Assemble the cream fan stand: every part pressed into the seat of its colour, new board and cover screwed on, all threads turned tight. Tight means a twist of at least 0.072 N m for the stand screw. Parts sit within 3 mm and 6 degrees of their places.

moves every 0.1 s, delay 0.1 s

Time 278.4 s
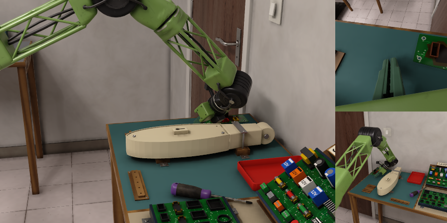C522 R525653613456571555578500563002e466534562

hold
hold
hold
hold
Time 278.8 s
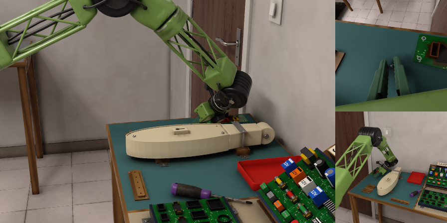C522 R525653613456571555578500563014e466534562

hold
R501494498
R502488497
R503486496
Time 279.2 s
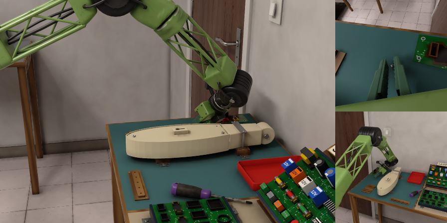C522 R525651613456571555578500563014e465533562

R503487497
R502486498
R501484499
R500481500
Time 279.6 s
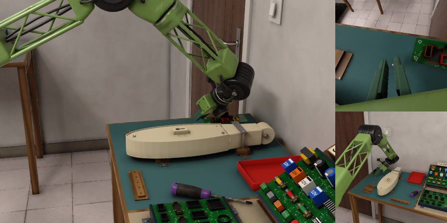C522 R526645612456571555578500563014e464530561

R500477500
R500477500
R500481500
R499488500500497500500
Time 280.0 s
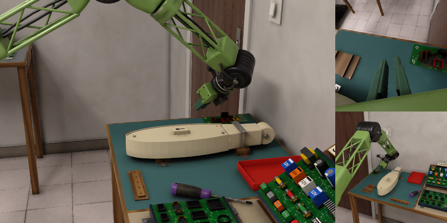C522 R526635612456571555578500563014e461525560

R499494499499494499500
R499498499499490498500
R498499499499486496500
R497501498498481495500
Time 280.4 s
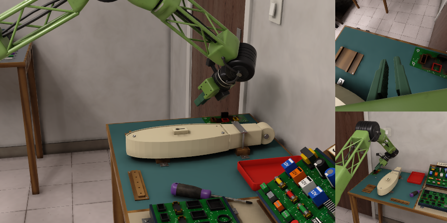C522 R525633611452573549570498571014e460524561

R497502496498477495500
R497504495497472494500
R497504495497468492500
R498503496498464491500
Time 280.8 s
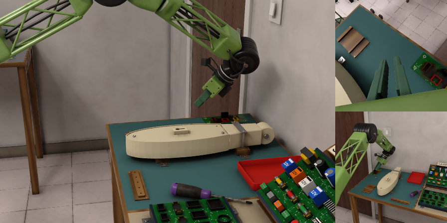C522 R524634609444580522532496595014e461528571

R500504495498461491500
R501505495499460490500
R501504496501459490500
R502503496503459491500
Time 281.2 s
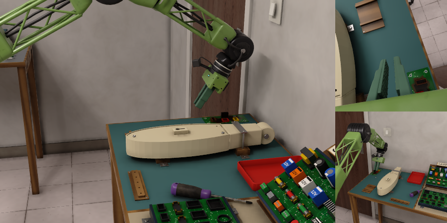C522 R524636607451587494480496598014e458528579

R503504498504459491500
R503504499506459491500
R504503501507458492500
R504503501508459494500
